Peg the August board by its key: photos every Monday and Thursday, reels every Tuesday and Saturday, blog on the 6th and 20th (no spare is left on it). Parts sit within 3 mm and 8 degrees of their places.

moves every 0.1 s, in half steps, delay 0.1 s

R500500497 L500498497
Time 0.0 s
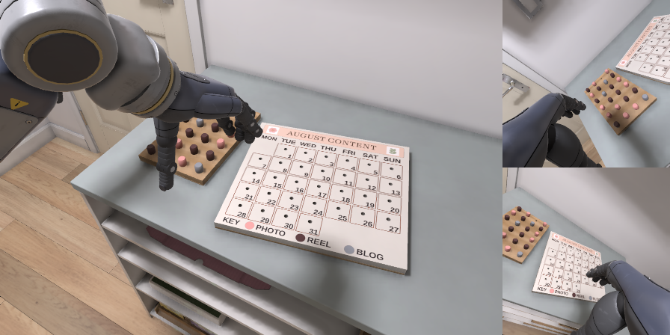C545 R481574333500600500563500578096t515488623i521606624m504606625r487607622l472604602e407569302 L419586395500600500437500422096t515512623i521394624m504394625r487393622l472396602e371594339

Rm500498500
Ri498500500m500481499r500489501l500498501
Ri496500500m500456485r500458494l502476507
Ri495500500m502445462r502437467l506446496
Rm502459456r503449447l507439468
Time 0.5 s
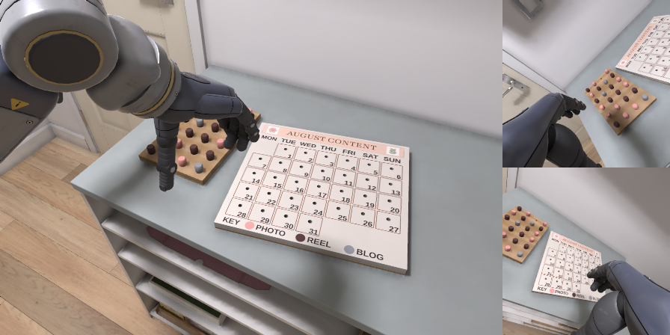C545 R481574333500600500563500578081t515488623i517606624m504561609r488563614l474577609e407569302 L419586395500600500437500422096t515512623i521394624m504394625r487393622l472396602e371594339

Ri498500500m502482469r502476456l505461455
Rr501496479l501489465
Rm500499494l500501484
Rm500500495r500500498l500501494
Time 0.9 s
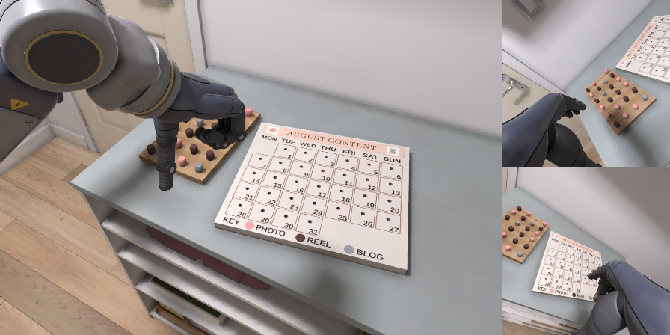C545 R481574333500600500563500578072t515488623i516605624m506544578r490539570l478539563e407569302 L419586395500600500437500422096t515512623i521394624m504394625r487393622l472396602e371594340

Rr500501496l501500497 B502501504
B508502516
Rr500500498 B516505532
Rr500500499 B524508546
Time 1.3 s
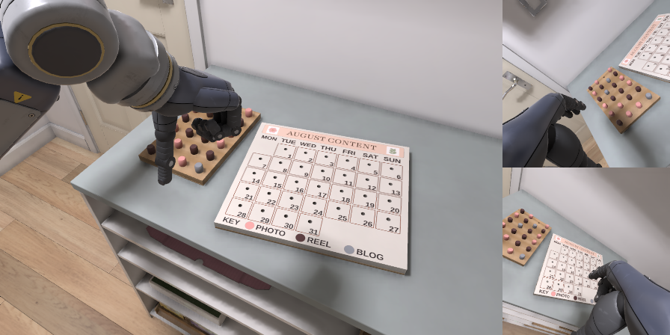C545 R479574340500600500559500581072t515488623i516605624m506544574r490540567l479539560e406569307 L414585399500600500441500419096t515512623i521394624m504394625r487393622l472396602e369594342

B529510557
B533512565
B535513570
B535513570
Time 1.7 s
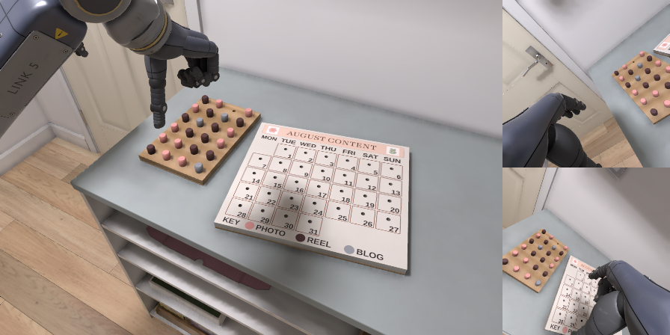C545 R467575372500600500543500591072t515488623i516605624m506544574r490540566l479539560e402569325 L392586419500600500458500409096t515512623i521394624m504394625r487393622l472396602e358594353

R497496495 B533512566
B529510558
B524508548
B517506535
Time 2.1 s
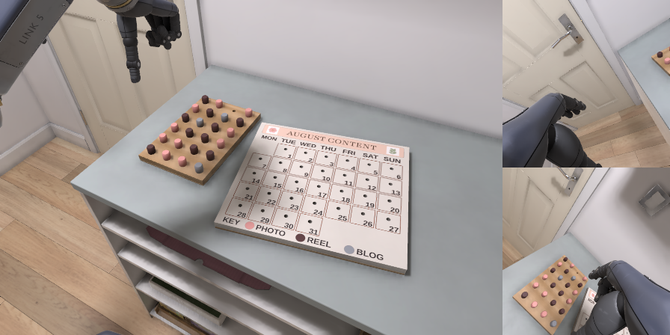C545 R449574400500600499526501597072t515488623i516605624m506544574r490540566l479539560e394569341 L368586432500600499475500403096t515512623i521394624m504394625r487393622l472396602e346594361

B510504520
hold
hold
hold
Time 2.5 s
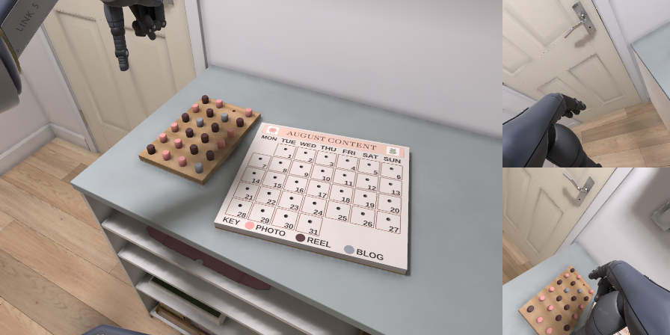C545 R445574404500600500522500598072t515488623i516605624m506544574r490540566l479539560e392569344 L362586433500600500478500402096t515512623i521394624m504394625r487393622l472396602e343594362

hold
hold
hold
hold
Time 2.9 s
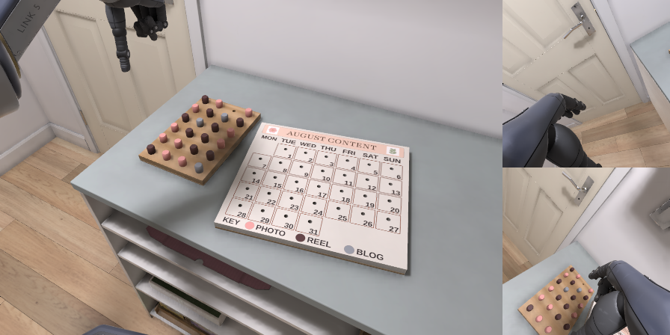C545 R445574404500600500522500598072t515488623i516605624m506544574r490540566l479539560e392569344 L363586433500600500478500402096t515512623i521394624m504394625r487393622l472396602e344594362

hold
hold
hold
E493501
E471504
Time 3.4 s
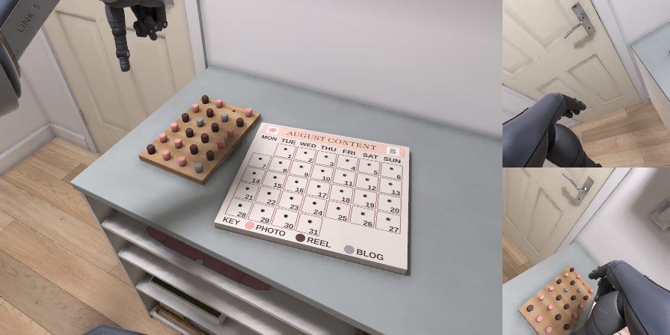C545 R445574404500600500522500598072t515488623i516605624m506544574r490540566l479539560e392569344 L363586433500600500478500402096t515512623i521394624m504394625r487393622l472396602e344594362

E444509
E425512
E427511
E450508
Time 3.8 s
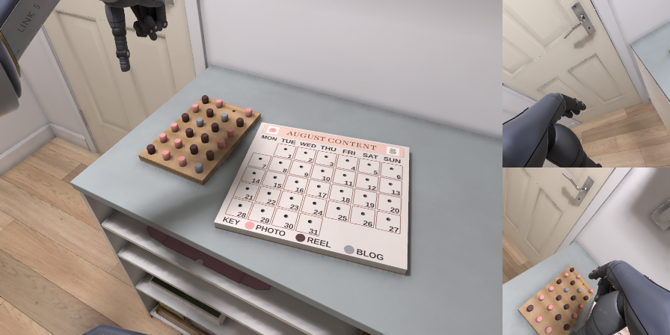C545 R445574404500600500522500598072t515488623i516605624m506544574r490540566l479539560e392569344 L363586433500600500478500402096t515512623i521394624m504394625r487393622l472396602e344594362

hold
hold
hold
hold
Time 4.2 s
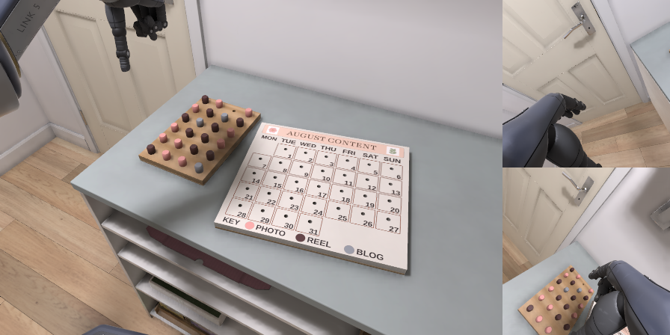C545 R445574404500600500522500598072t515488623i516605624m506544574r490540566l479539560e392569344 L363586433500600500478500402096t515512623i521394624m504394625r487393622l472396602e344594362

hold
hold
R504510507500498497500t500504501i500496501
R505522517t500512501i500489501
R507532529499498496500i500489501
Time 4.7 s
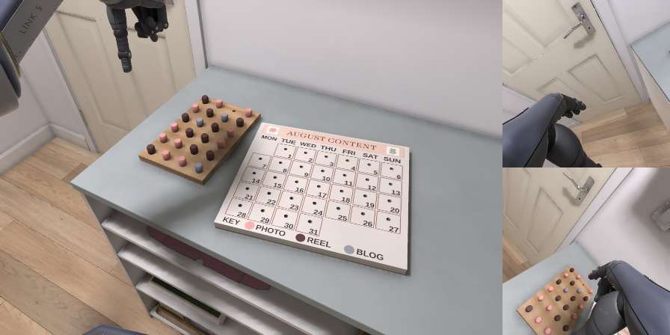C545 R446577406501600500521500598065t515493624i516600625m506544574r490540566l479539560e393570344 L363586433500600500478500402096t515512623i521394624m504394625r487393622l472396602e344594362

R508538536499496493500t500513500i500487500
R510548545501494492500t500512500i500487500
R512556550499494490500t500514500i500487500
R512562556501492489500t500514500i500487500e520518501
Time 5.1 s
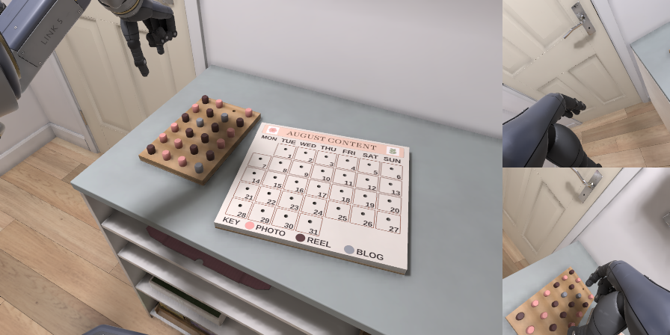C545 R448587416508600498517500598040t515509624i516583625m506544574r490540566l479539560e397575343 L363586433500600500478500402096t515512623i521394624m504394625r487393622l472396602e344594362

R512568562501492489500t500512500i500489500e521516503
R513570563499492487500t500501500i500498500l500500499e525516507
R513568563499492487500t500506499i500493499m500500498r500501498l500500498e528512510
R513568563502492487500t500502500i500498500m501500500r500501500l500500499e529510515
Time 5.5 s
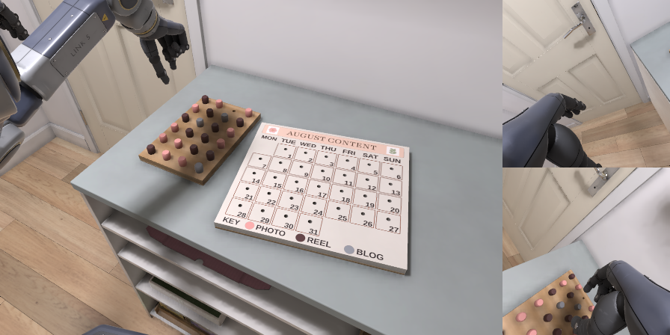C545 R451602430517599498511501599027t515518624i516575625m506544574r490540566l479539559e402577345 L363586433500600500478500402096t515512623i521394624m504394625r487393622l472396602e343594362

R513570563502492487500t500503500m500500501l500500501e530506519
R512574559501492489500t500503500i500497500m500500501r500500501l500500501e530504522
R511574555501492489500t501510498i501489498m500500497r500500498l500501498
R510570545502494490500t500502500i500498500m500500499r500499500l501500500
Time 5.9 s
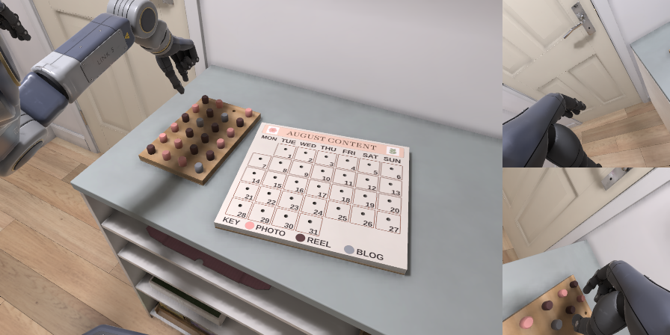C545 R454618443525597498505500600018t516524624i516568625m506544573r490541566l479539559e408578349 L363586433500600500478500402096t515512623i521394624m504394625r487393622l472396602e344594362

R509562535502496493500t499498501i499504501m500500501l500500501
R505550524500496494500t499495501r500500501
R503536516
R502518509502498499500
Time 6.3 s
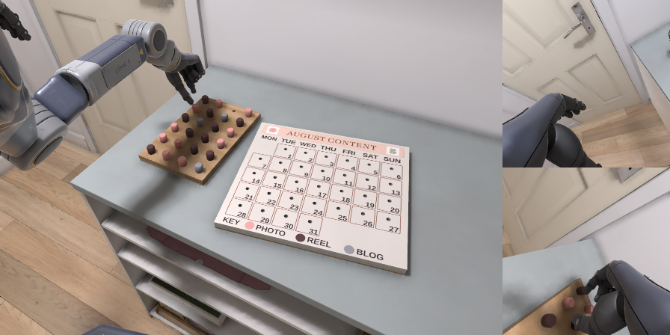C545 R455630449529596499503501600021t515522624i515572626m506544574r490540566l478539560e413579352 L363586433500600500478500402096t515512623i521394624m504394625r487393622l472396602e344594362

R501504502
hold
hold
hold
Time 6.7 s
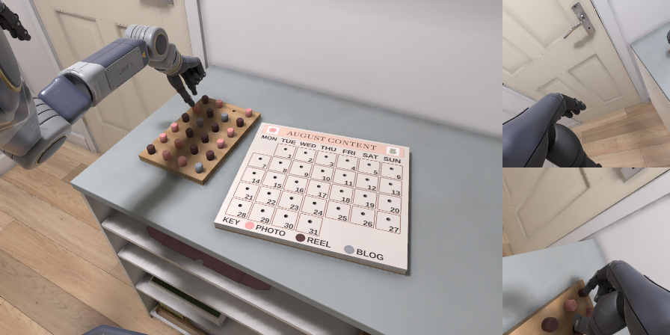C545 R455631450529596499502500600022t515522624i515572626m506544574r490540566l478539560e414579352 L363586433500600500478500402096t515512623i521394624m504394625r487393622l472396602e344594362

hold
hold
R502498496
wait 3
R502518499t500505500i500494500
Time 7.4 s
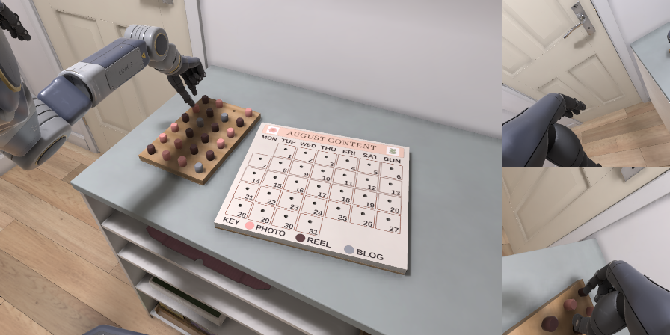C545 R455631450529596499502500600022t515522624i515572626m506544574r490540566l478539560e414579352 L363586433500600500478500402096t515512623i521394624m504394625r487393622l472396602e343594362

R503538497
R503538497t500505500i500494500
R502524499t500504500i500494500
Rt500504500i500494500
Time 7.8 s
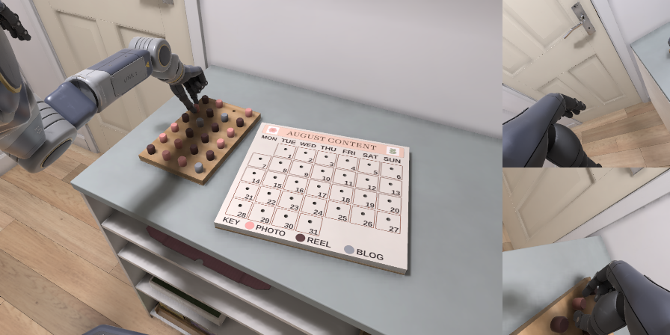C545 R456638450529596499502500600013t515527624i515565626m506544574r490540566l478539560e416580352 L363586433500600500478500402096t515512623i521394624m504394625r487393622l472396602e343594362

R500502497t500504500i501493500
Rt500504500i501493500
Rt500500499i500497499
Rt501506498i501492497m500500499r500500499l501500499
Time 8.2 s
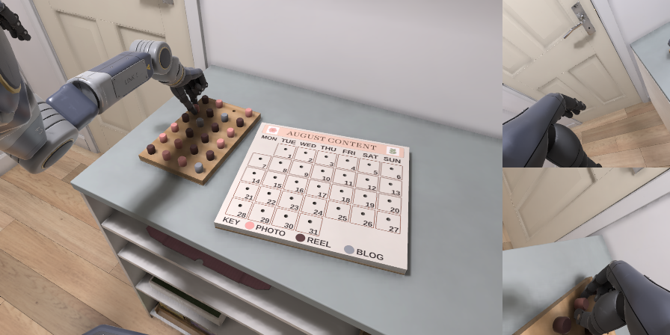C545 R456638450529596499502500600008t515529624i516560626m506544574r490540566l478539560e416580351 L363586433500600500478500402096t515512623i521394624m504394625r487393622l472396602e343594362

Rt501513496i502486495m500500497r500500497l501500497
Rt502518495i503483494
Rm500500497r500500497l501500497
R500496497m500500497r500500497l501500497
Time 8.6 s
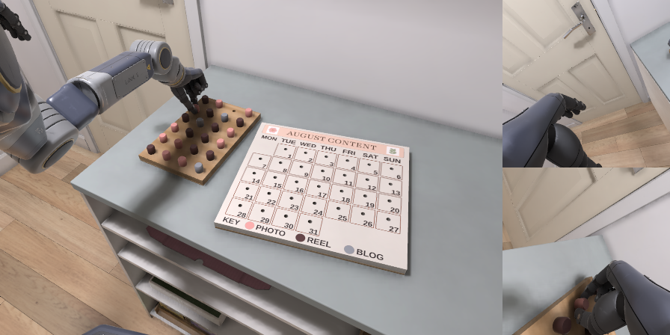C545 R456638450529596499502500600006t515531624i516559626m506544571r490540563l479539557e416581351 L363586433500600500478500402096t515512623i521394624m504394625r487393622l472396602e343594362

R500490497m500500497
R500480497i503483493m500500497r500500497l500500498e491492505
R499470498m500500497r500500497l500500498e488490505
R502464496e493492504
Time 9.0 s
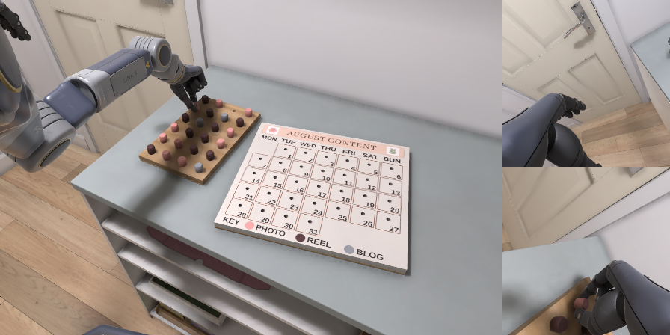C545 R455635450529596499502500600006t515531624i516559625m506544568r490540559l479539554e414580352 L363586433500600500478500402096t515512623i521394624m504394625r487393622l472396602e344594362

R511460485m500500497r500501498l500501498e495498497
R525462470500498500500e494504490
R542472450500494500500m500500497
R557482434500492500500m500501498r499501499l500501499
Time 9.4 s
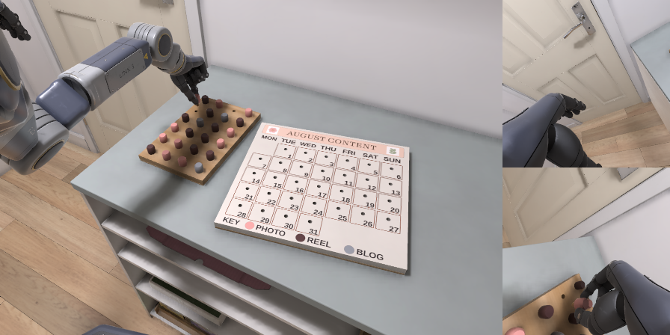C545 R461627444529596500500500600006t515531624i517559625m507544565r491541557l479540552e413581349 L363586433500600500478500402096t515512623i521394624m504394625r487393622l472396602e343594362

R567492422500492500500
R573496417500492500500
R575500416500490500500m500500499r500501499l500501499e526530469
R575502416500490500500
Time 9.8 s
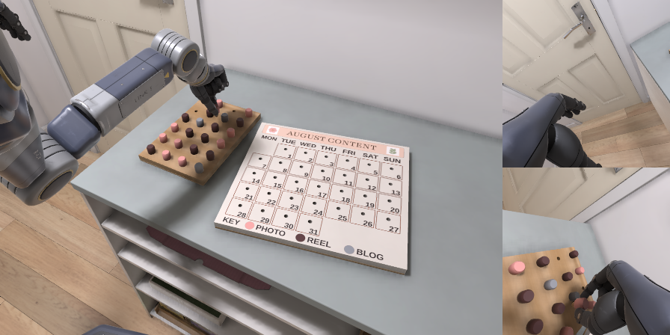C545 R476626427529596503493499600006t515531624i517559625m507545563r490542557l478541551e418589341 L363586433500600500478500402096t515512623i521394624m504394625r487393622l472396602e343594362

R572502415500490500500
R571504417497492500500
R566508424497492500500
R557510434500492500500e526510490
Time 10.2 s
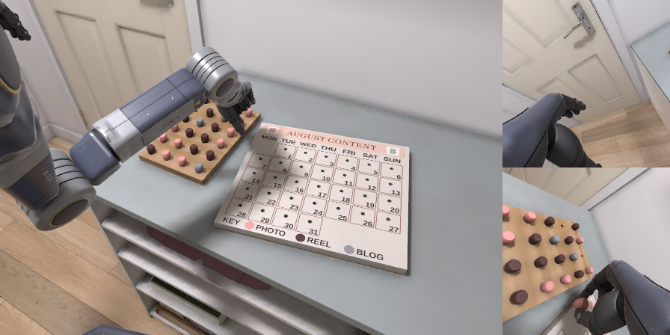C545 R491627409529595504486500599006t515531624i517559625m507545562r490542556l478542551e425594334 L363586433500600500478500402096t515512623i521394624m504394625r487393622l472396602e343594362

R543510449
R531506462500496500500
R517502480
R505500493
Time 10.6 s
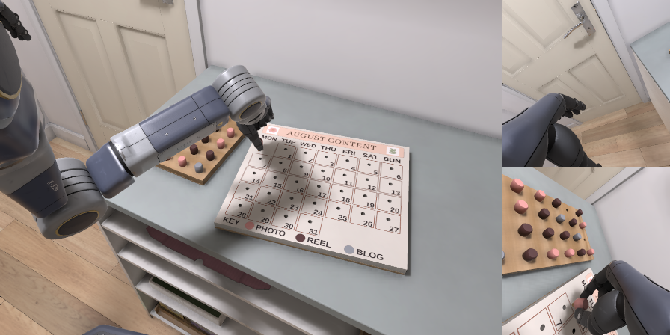C545 R499629401529595505483500599006t515531624i517559625m507545562r490542556l478542551e429596333 L363586433500600500478500402096t515512623i521394624m504394625r487393622l472396602e343594362

hold
hold
hold
Rt503517495i502484494r500501500
hold
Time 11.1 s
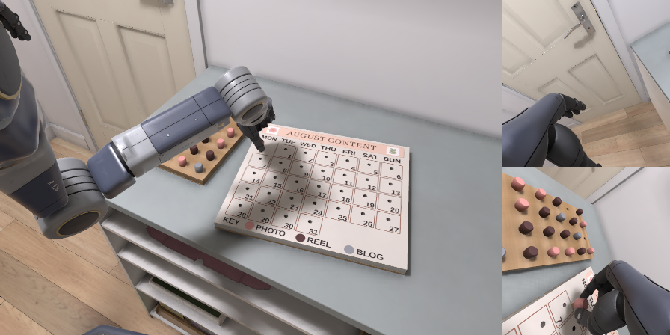C545 R498629401529596505483500599006t516531624i516559625m507545562r490542556l478542551e429596333 L363586433500600500478500402096t515512623i521394624m504394625r487393622l472396602e343594362

R497498500
hold
hold
hold
R502516496
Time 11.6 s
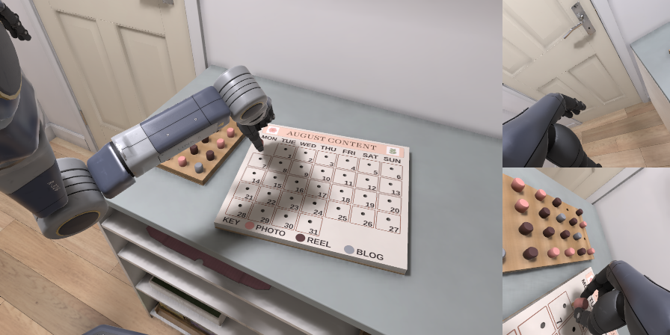C545 R498629401529596505483500599006t517531624i516559625m507545562r490543556l478542551e428596333 L363586433500600500478500402096t515512623i521394624m504394625r487393622l472396602e343594362

R502530496
R502530496
R500522497
R499522498
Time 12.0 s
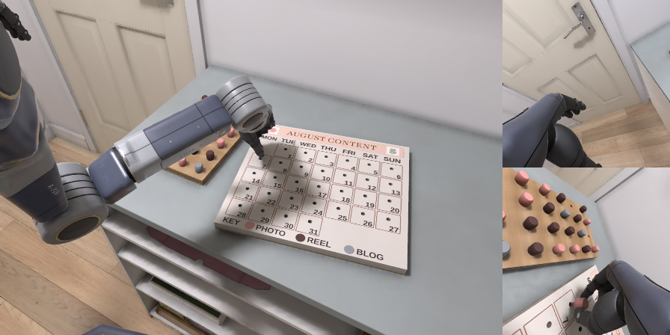C545 R499635401529596505483500599006t517531624i516559625m507545562r490543556l478542551e429597331 L363586433500600500478500402096t515512623i521394624m504394625r487393622l472396602e343594362

R499524498
R499516498
hold
hold
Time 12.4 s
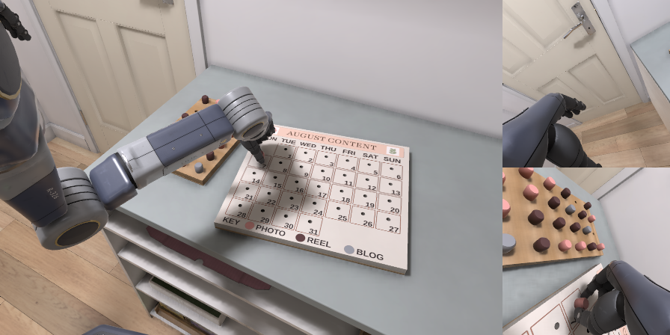C545 R498638401529595505483500599006t516531624i516559625m507545562r490543556l478542551e429597330 L363585433500600500478500402096t515512623i521394624m504394625r487393622l472396602e343594362

hold
R500500497t501508498i501491498
Rt501500500i500500501
R500498497t500498500i500501500
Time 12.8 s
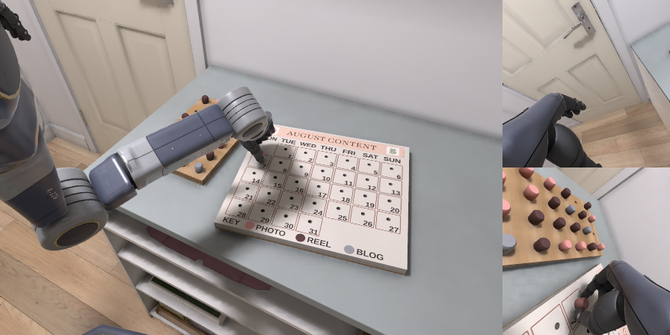C545 R498638401529595505483500599007t516531624i516560626m507545562r490543556l478542551e429597330 L363586433500600500478500402096t515512623i521394624m504394625r487393622l472396602e343594362

R500496497t500497500i500502499
R499482498t500496500i500503499e495494512
R496468501t500493500i500510499m500500502r500499502l500499501
R483462507500502500500t499493500i499511500m500499507r500497503l501497503
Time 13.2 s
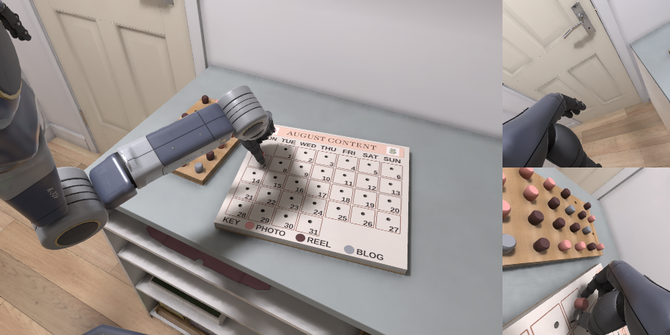C545 R498636401529596505483500599012t516527624i516563625m507545562r490543556l478542551e428596331 L363586433500600500478500402096t515512623i521394624m504394625r487393622l472396602e343594362

R466464516500504500500t499496500i499508500m500499506r500498506l500499504
R444470528500506500500m500500506r500499504l500499503
R428480536500506500500m500500506r500500503l500499505
R418490543500506500500r500500502e464496489
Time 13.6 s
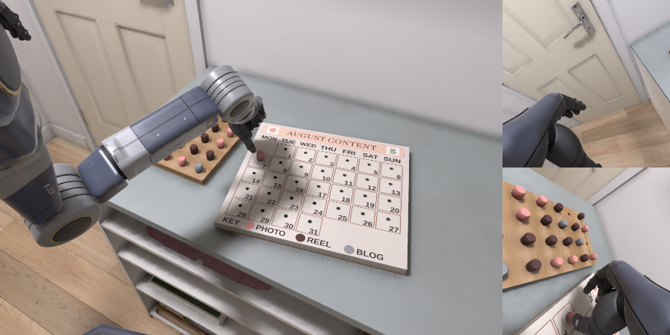C545 R489629406529596504487500599022t515522624i515573625m507544570r490540561l478540555e424596329 L363586433500600500478500402096t515512623i521394624m504394625r487393622l472396602e343594362

R412496545500508500500r500500502l501500504e461492495
R408498546500508500500r500500502l501500502e462490496
R408498546500508500500r500500502e462486502
R409502545500508500500r500500502e460482506
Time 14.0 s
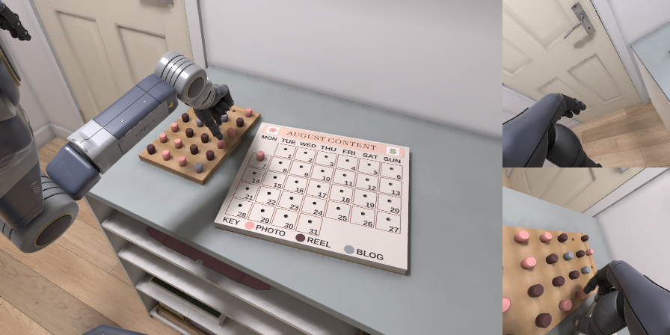C545 R470628416530595502492500600022t515522624i515573625m507544574r490540564l479539559e416594328 L363586433500600500478500402096t515512623i521394624m504394625r487393622l472396602e343594362

R412504545501508502500
R419508542501508502500
R431508537500506500500
R447506528500504500500
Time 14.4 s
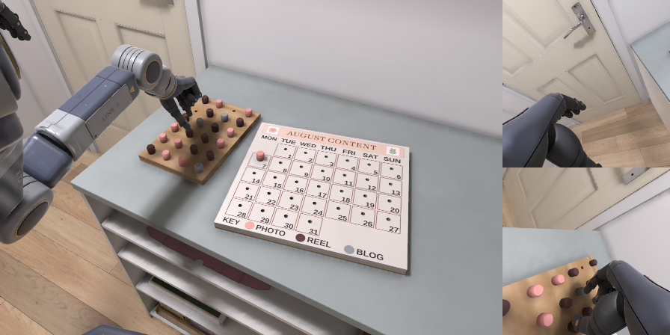C545 R452630426529596501498500600022t515522624i515573625m507544574r490540566l479539559e408590330 L363586433500600500478500402096t515512623i521394624m504394625r487393622l472396602e343594362

R461504519500504500500
R480502507
R494500500
hold
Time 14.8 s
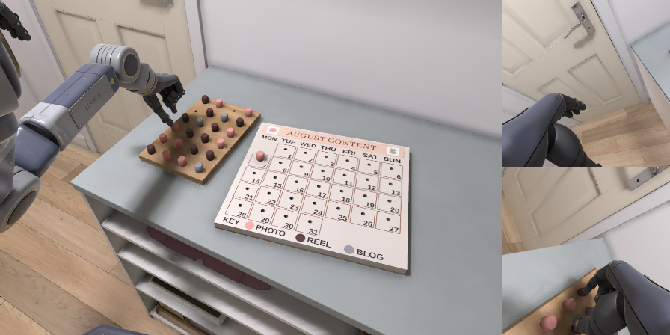C545 R444631430530596500501500600022t515522624i515573625m507544574r490540566l479539559e406589331 L363586433500600500478500402096t515512623i521394624m504394625r487393622l472396602e343594362

hold
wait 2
R503500497
hold
hold
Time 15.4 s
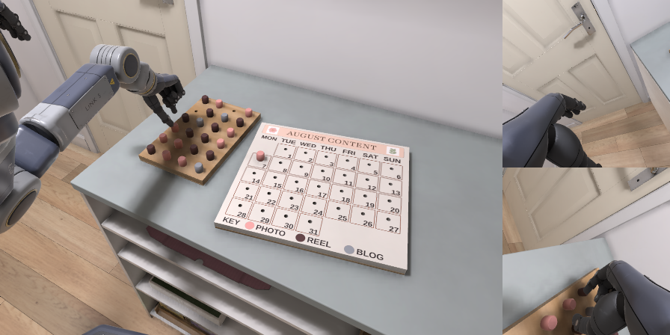C545 R445631430529596500500500600022t515522624i515573625m507544574r490540566l479539559e407589331 L363586433500600500478500402096t515512623i521394624m504394625r487393622l472396602e343594362

hold
R500520497t500505500i500495500e500500500
R499540498e503504497
R500538500i500495500e506504498
R502524499t499504500i500495500e504502499
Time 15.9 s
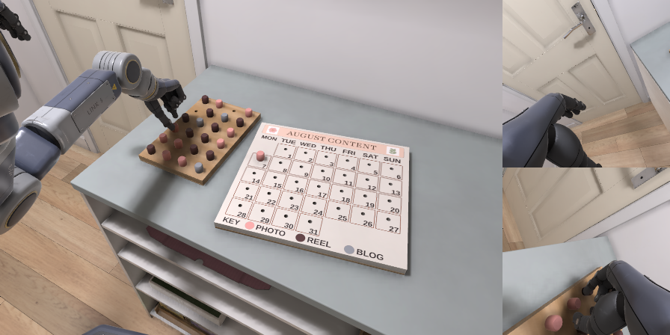C545 R445636430529596500500500600016t515526624i515569625m507544574r490540566l479539559e407590330 L363586433500600500478500402096t515512623i521394624m504394625r487393622l472396602e343594362

R500510497i500495500
R500502497t500504500i501494500
Rt500504500i500494500
Rt500504500i500494500
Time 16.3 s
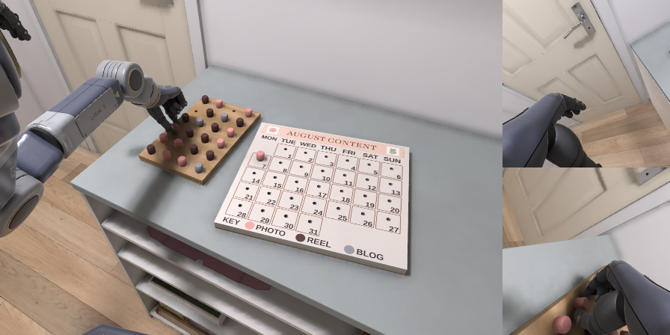C545 R445639430529596500500500600009t515530624i516563626m507544574r490540566l479539559e408590330 L363586433500600500478500402096t515512623i521394624m504394625r487393622l472396602e343594362

Rt500499500i500498500
Rt501506498i501493497m500500499l500500499
Rt501513496i502487495m500500497r500500497l500500498
Rt502518494i503484494l501500497
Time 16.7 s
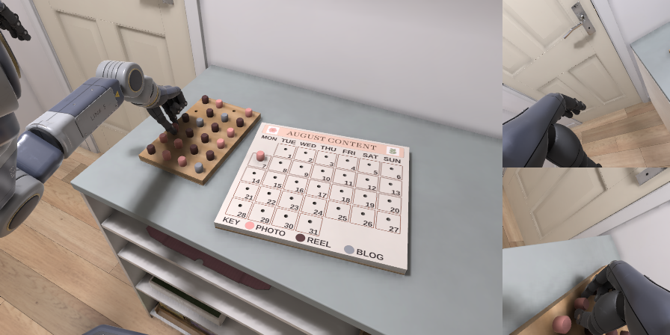C545 R445639430529596500500500600007t515530624i516560625m507544573r490540565l479539559e408590330 L363586433500600500478500402096t515512623i521394624m504394625r487393622l472396602e343594362

Rm500500497r500500497
R500490497m500500497r500500497l501501497
R500480497m500500497
R499470498i502484494m500500497r500500497l500500498
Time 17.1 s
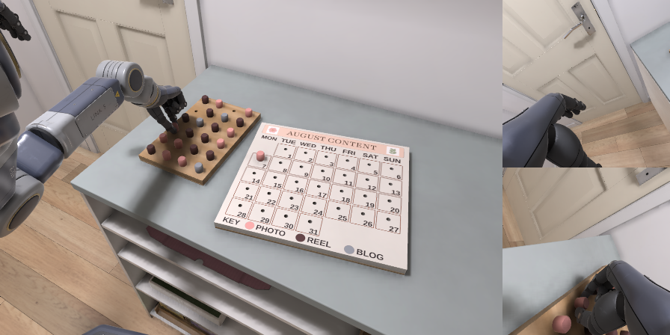C545 R445637429529596500500500600005t515532624i516560625m507544569r490540561l479539555e407590330 L363586433500600500478500402096t515512623i521394624m504394625r487393622l472396602e343594362

R503464497m500500497r500500497l500500498
R514460488500498500500
R527462476500496500500m500500497r499501498l500501498
R549472459500494500500
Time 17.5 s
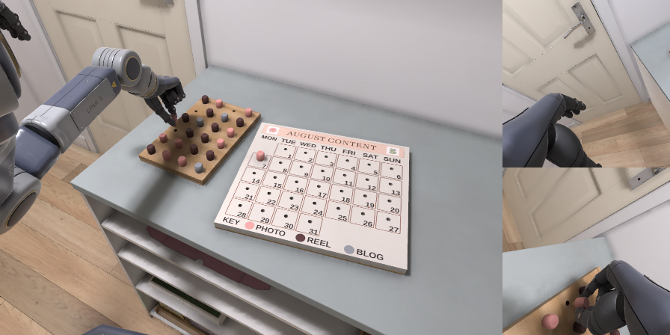C545 R447630428529596500499500600006t515532624i516560625m507544566r491540558l479540553e407590330 L363586433500600500478500402096t515512623i521394624m504394625r487393622l472396602e343594362

R566482445500494500500e526522478
R579490436500492500500m500501498r500501499l500501499e534526472
R585496430500490500500e542526472
R588500428500490500500e546524470
